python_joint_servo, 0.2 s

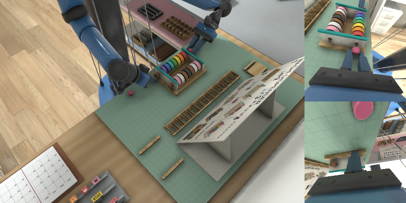R joints 7 -11 99 40 -93 -97, 360 -108 50, 0 64 -77, -100 0 0, 0. L joints 21 -6 86 51 -101 69, 361 141 45, -1 -82 -57, -100 1 0, 21. Torso joints 769. Base. Camera 856 -507 832, -44 34 -83, 67 74 -5
right.servo_j([0.126, -0.193, 1.727, 0.692, -1.626, -1.687])
right.gripper.move(0.000)
left.servo_j([0.364, -0.110, 1.496, 0.890, -1.760, 1.204])
left.gripper.move(0.021)
torso.move(0.769)
base.move(0.000, 0.000, 0.000)

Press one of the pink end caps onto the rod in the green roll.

left.servo_j([0.365, -0.110, 1.497, 0.889, -1.761, 1.203])
left.gripper.move(0.000)
